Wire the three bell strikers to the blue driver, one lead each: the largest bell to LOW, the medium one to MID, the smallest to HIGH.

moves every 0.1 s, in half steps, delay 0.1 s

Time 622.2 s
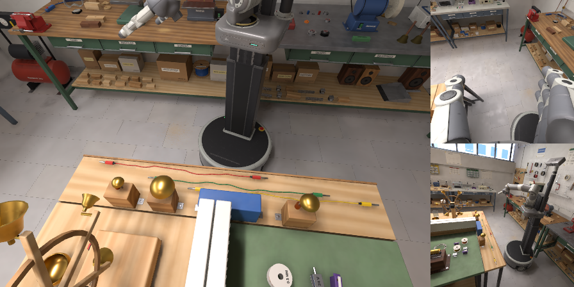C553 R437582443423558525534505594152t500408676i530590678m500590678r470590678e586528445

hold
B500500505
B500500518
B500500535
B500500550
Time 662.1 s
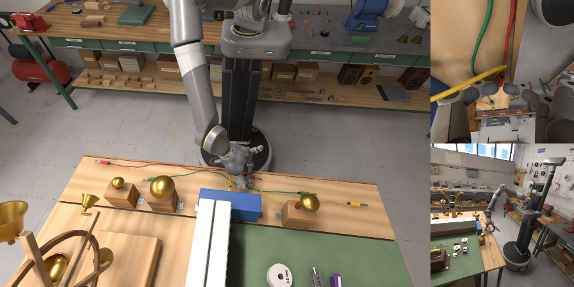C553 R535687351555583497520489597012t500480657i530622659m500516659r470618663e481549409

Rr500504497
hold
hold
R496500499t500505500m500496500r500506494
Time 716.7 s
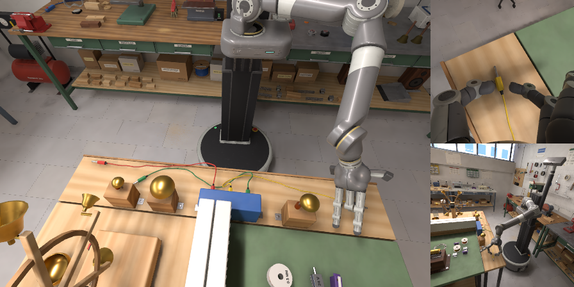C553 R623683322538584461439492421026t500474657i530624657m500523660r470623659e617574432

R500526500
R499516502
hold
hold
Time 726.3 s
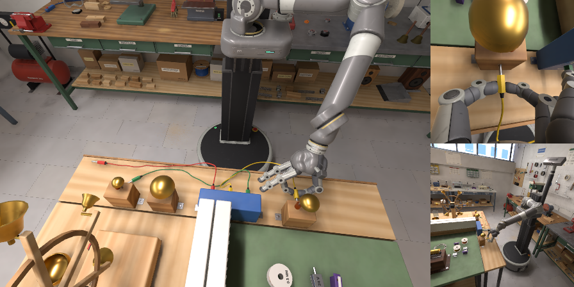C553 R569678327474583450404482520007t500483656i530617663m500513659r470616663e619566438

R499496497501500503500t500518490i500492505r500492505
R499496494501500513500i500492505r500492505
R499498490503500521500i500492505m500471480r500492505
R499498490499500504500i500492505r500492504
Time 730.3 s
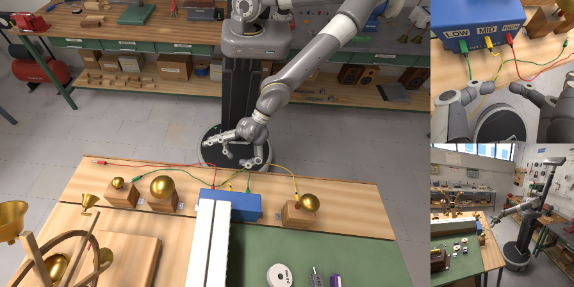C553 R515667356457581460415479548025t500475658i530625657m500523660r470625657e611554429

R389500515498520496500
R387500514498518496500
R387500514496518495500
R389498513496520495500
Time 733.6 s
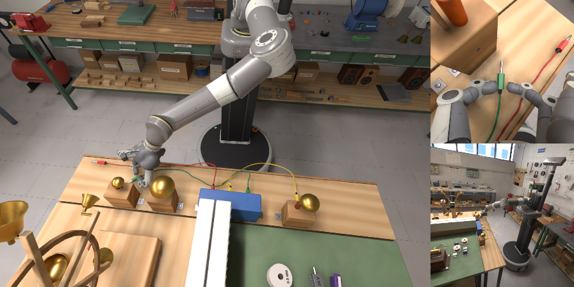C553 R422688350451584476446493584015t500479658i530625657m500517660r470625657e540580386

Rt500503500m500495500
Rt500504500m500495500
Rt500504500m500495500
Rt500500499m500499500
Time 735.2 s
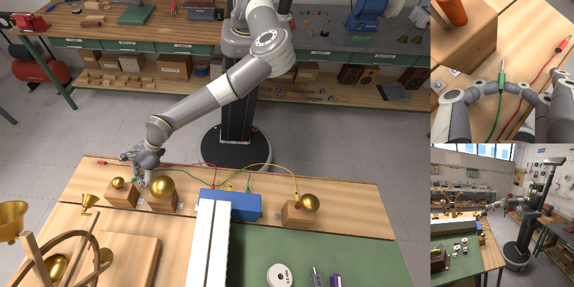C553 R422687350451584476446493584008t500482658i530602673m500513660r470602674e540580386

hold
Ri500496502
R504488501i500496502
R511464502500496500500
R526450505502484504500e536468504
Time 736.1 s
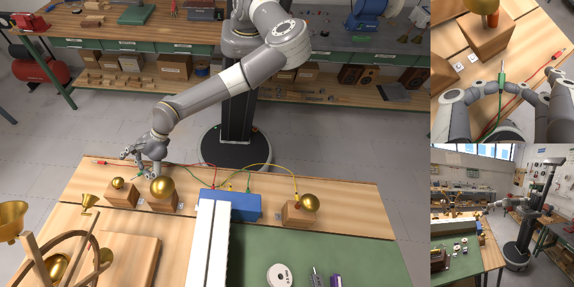C553 R433677352453582468427485566008t500482658i530595676m500513660r470599675e554575388

R551494510508454513500
R551496510508454513500
R552496508507452514500
R557496504507454514500e553538518
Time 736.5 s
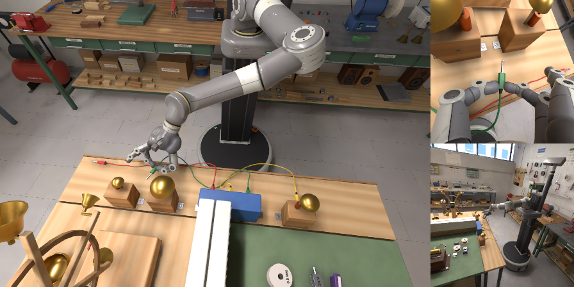C553 R444676354457580458412474539008t500482658i530595676m500513660r470599675e563580390

R560494496506460513500e553534521
R549496484503470509500
R529498471502484504500
R510500473502494501500
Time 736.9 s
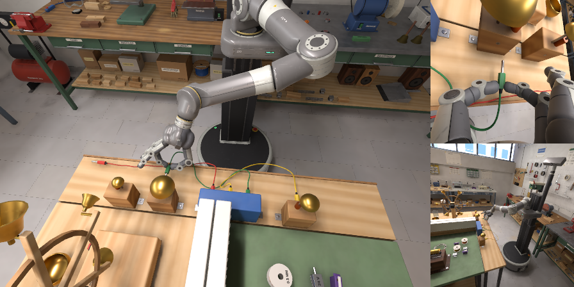C553 R456674353463578450408463511008t500482658i530595676m500513660r470599675e574587394

R503500485
hold
hold
hold
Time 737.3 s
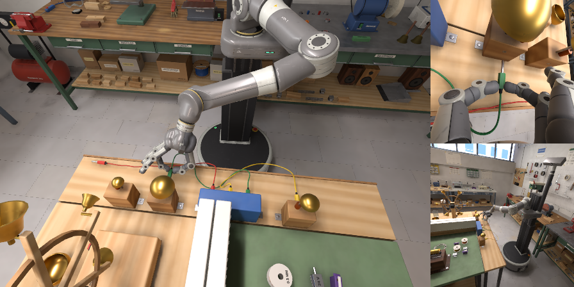C553 R457674349464578449408463508008t500482658i530595676m500513660r470599675e575586395

R498500499
R499500494
R498500492
R497498491
R497498491
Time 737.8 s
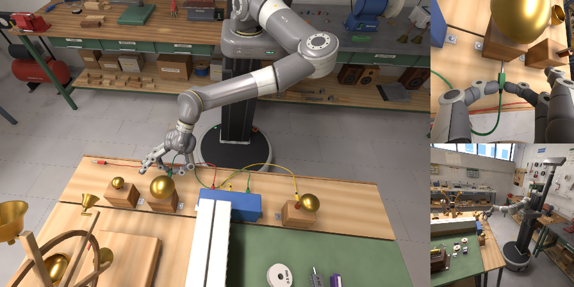C553 R457674348464578449407463508008t500482658i530595676m500513660r470599675e574586394

R498498492
R498500492
R498500492
R498500492
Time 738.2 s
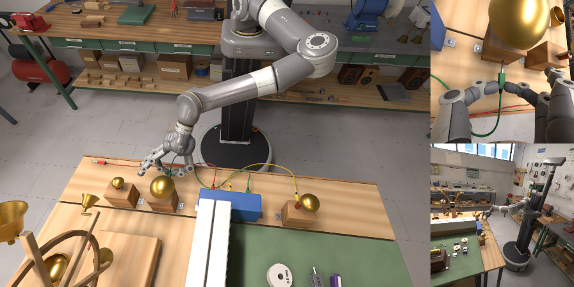C553 R457674346464578449407463508008t500482658i530595676m500513660r470599675e573586394

R498498489
R498500489
R498500489
R499500490
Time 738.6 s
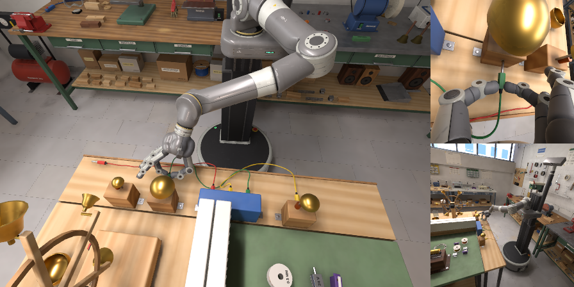C553 R456674344464578449407463508008t500482658i530595676m500513660r470599675e573586394

R499498490
R498500492
R498504496
R498506499
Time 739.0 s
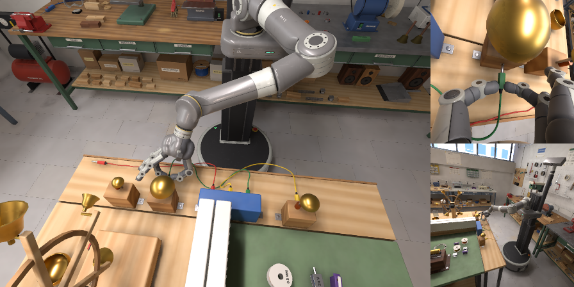C553 R456674342464579449407463508008t500482658i530595676m500513661r470599675e572586393

R498506499
R498504499
hold
hold
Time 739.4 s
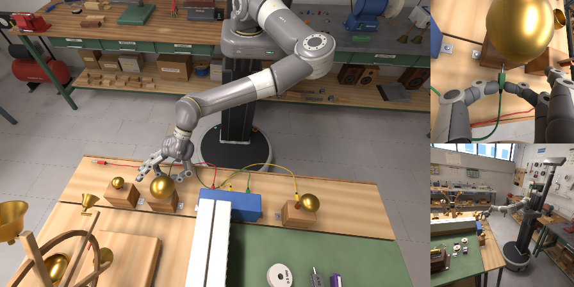C553 R456675342464578449407463508008t500482658i530595676m500513661r470599675e572586393

R497508501501500513500t500506497m500489494
R496512499502500526500t500499500m500499500
R494514501503502531500t500498500m500502500
R493514500505502529500
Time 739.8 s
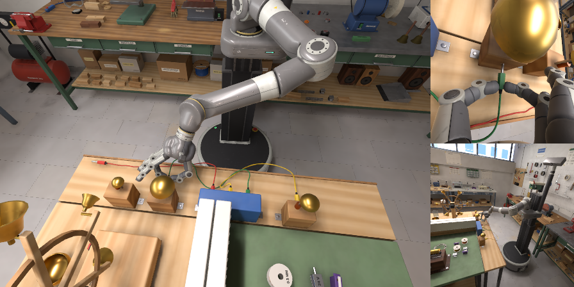C553 R456676342457575450411454507007t500481658i530595676m500512660r470599675e576591396

R493510500503500524500
R496504502501500517500
hold
hold
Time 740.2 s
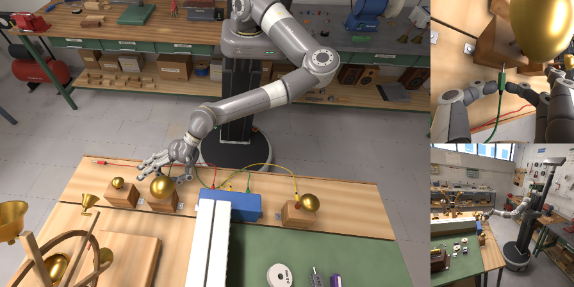C553 R454677342444567451421439507012t500479658i530595676m500515660r470599675e584602402

Rm500499500
Rt500501500
Rt500505498i500529481m500494497r500525483
Rt500512494i500524485m500483490r500520487
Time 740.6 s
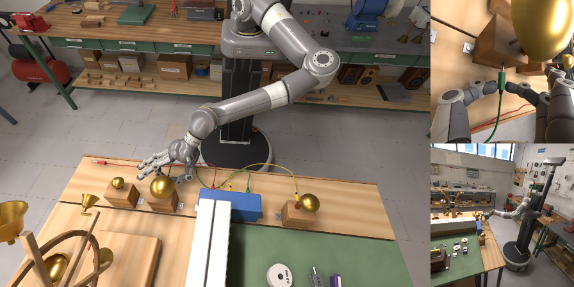C553 R454677342444567451421439507012t500479658i530596676m500515661r470600674e584602402

Rt500518489i500511493m500474482r500508495
Rt500519489i500492505m500472480r500495503
R501498498i500492505m500472480r500494505
R502496497i500492505m500471480r500493505
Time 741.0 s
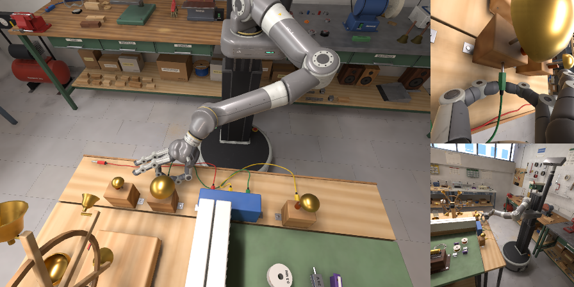C553 R454677342444567451421439507007t500483656i530613666m500513659r470614666e584602402

R504494498i500492505r500492505
R503494495i500493504r500495503
R502498489501500498500i500492504r500496502
R500500486500500486500i500493504r500496502
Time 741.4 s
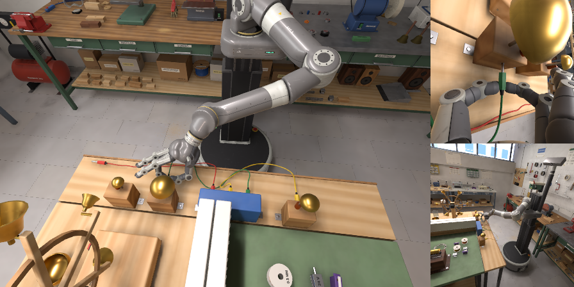C553 R455677342444567451421439507007t500483657i530603672m500513659r470606671e584601402

R500500486497500476500i500494503r500495503
R497500486499500494500r500495503
R498498484502500516500
R502496482499498504500
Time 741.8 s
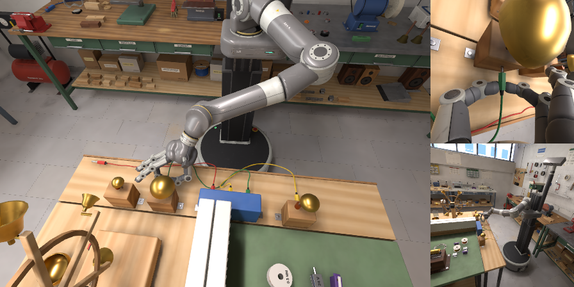C553 R454677340449571452417445507006t500483656i530595676m500513659r470601674e580596398

R500498478497498483500
R497500479498500496500
R499498476500500514500
R500496471501500503500
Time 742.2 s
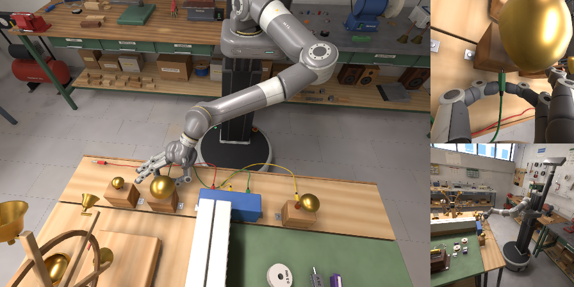C553 R454677339449571451417445507006t500483656i530595676m500513658r470599675e580596398

R499498468497500483500
R496498473498498496500
R500496478502498518500
R500496478502500518500
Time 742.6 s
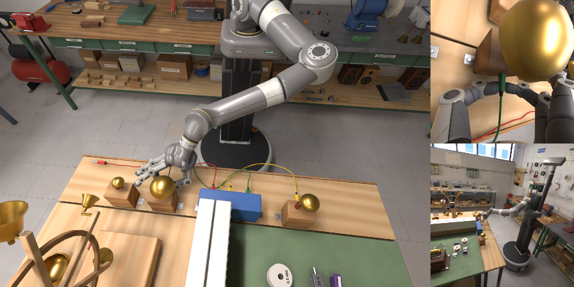C553 R454677336449571451417445507006t500483656i530595676m500512658r470599675e579596398

R500496478
hold
hold
R500496486t500509496m500485492
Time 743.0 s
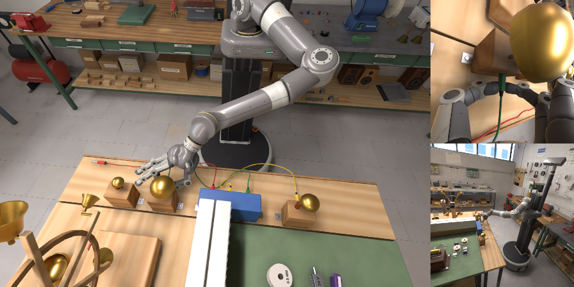C553 R454677336443567452422438507006t500483656i530595676m500513658r470599675e582600400

R501496491t500499500m500499500
R502496494t500499500m500501500
R502496497t500498500m500502500
R504494501t500497499m500502499
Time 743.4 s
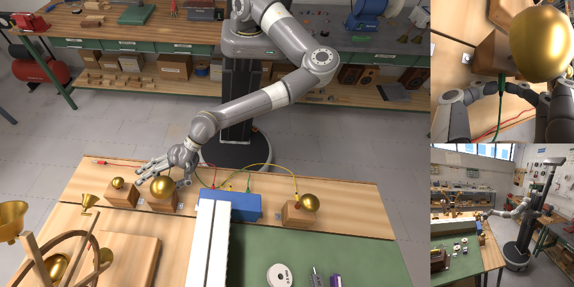C553 R454676336444567451422438507011t500480656i530595676m500515659r470599675e582600400

R507490507t500493501i500508496m500507500r500507496
R511488524t500493501i500519490m500509500r500514491
R509484544499502497500t500497501i500520488m500507501r500515491
R494470563497514493500i500518488m500503501r500514490
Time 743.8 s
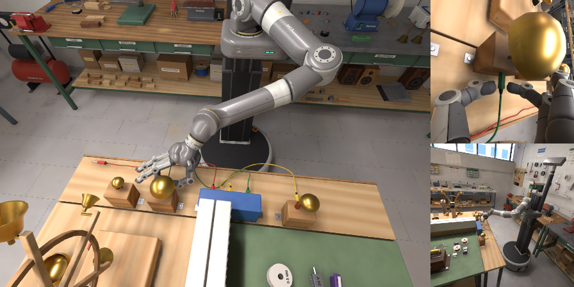C553 R456674339444567452421439507024t500474657i530608670m500522659r470608670e586598402

R473458573495528489500t500500501i500512491r500512490
R446456567493540486500i500508493r500509492
R424460553491548484500i500504496r500506495
R414470539489552483500r500504497
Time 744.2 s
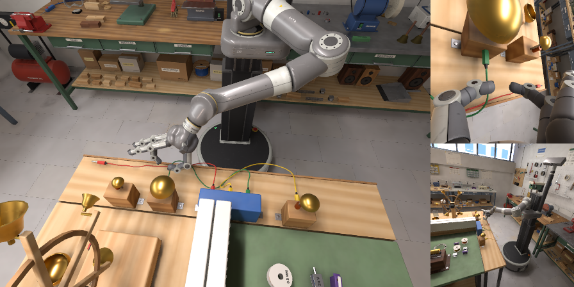C553 R450667353440569460420445524026t500474658i530622659m500524660r470621660e583586399

R416480529491552484500
R431488517492542490500
R450492507493532493500
R461496505493528493500
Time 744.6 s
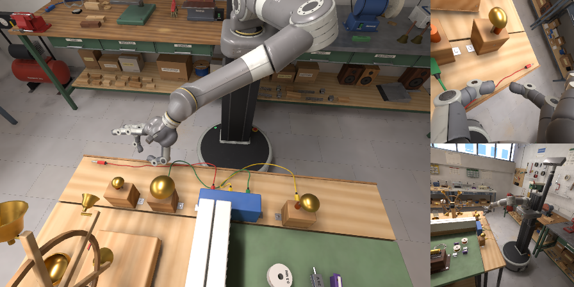C553 R432662360436574478431457558026t500474658i530624657m500524660r470625657e557559391

R461496505494526494500
R459498504493524496500
R459498504492524494500
R462500506493526496500
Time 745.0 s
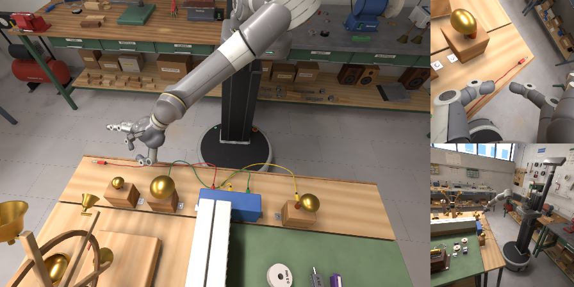C553 R424662361436575486440463571026t500474658i530624657m500524660r470625657e545551391

R462500506493526496500
R450502507490534493500
R428502510487546491500
R416506511486552493500
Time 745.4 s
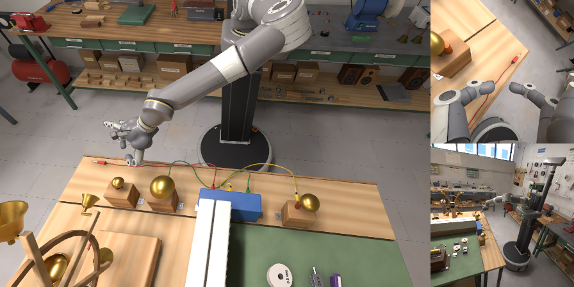C553 R412662363438578497460472587026t500474658i530624657m500524660r470625657e541570387

R412512514486554493500
R411524515484552495500
R410538517483548496500
R423550514485540497500
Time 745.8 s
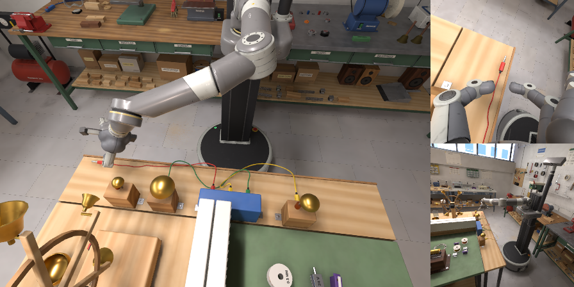C553 R395665365443582511493482598026t500474658i530624657m500524660r470625657e526583386

R445558511489530498500
R471554505494518498500
R490542501497506501500
R498524499
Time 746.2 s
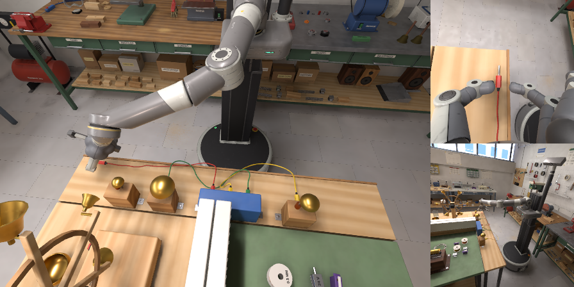C553 R382678368449584519517489598026t500474658i530624657m500524660r470625657e507596391

R500508500
hold
hold
R500516500
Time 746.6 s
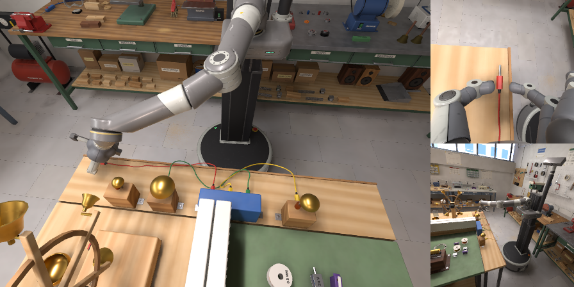C553 R382680368448584518517489598026t500474658i530624657m500524660r470625657e507597391

R502532501499500502500
R502534501
R501526498
R500514500
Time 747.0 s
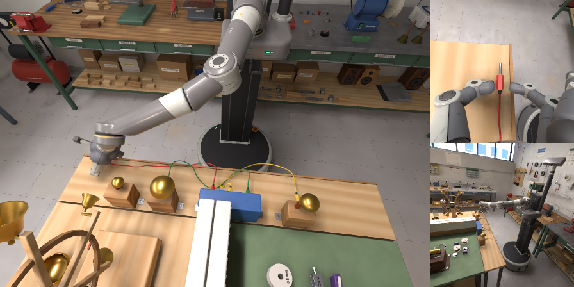C553 R382685368448583518517490598026t500474658i530624657m500524660r470625657e506600392

hold
R500500500
hold
Rt500504500m500496500
Rt500505500m500495500
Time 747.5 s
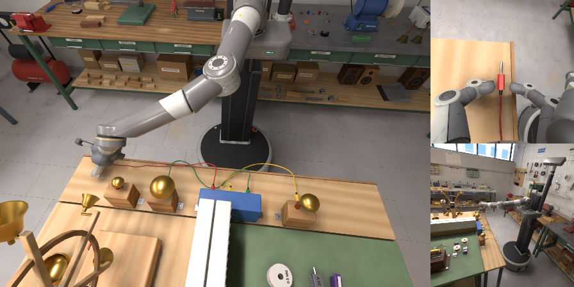C553 R382687368448583518517490598026t500474658i530624657m500523660r470625657e506601392

Rm500495500
Rt500504500m500495500
Rt500503500m500495500
Rt500503500m500495500
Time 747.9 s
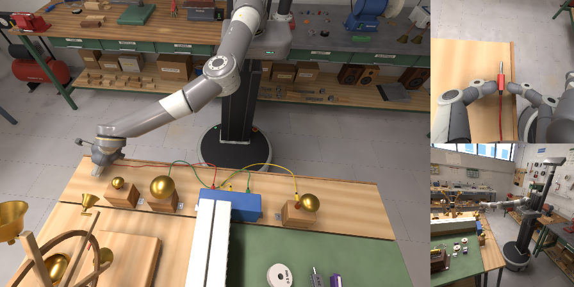C553 R382687368448583518517490598016t500479658i530624657m500518660r470625657e506601392

Rt500504500m500495500
Rt500504500m500495500
Rt500504500m500495500
Rt500502498i500499501m500496497r500499501
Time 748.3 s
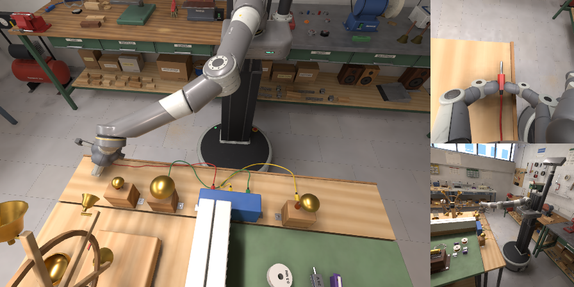C553 R382687368448583518517490598008t500482659i530624657m500513661r470625657e506601392

Rt500506495i500495504m500489493r500496503
Rt500510492i500493506m500482488r500492507
Rt500511493i500492506r500493506
Rt500513492i500492506m500481489r500492506
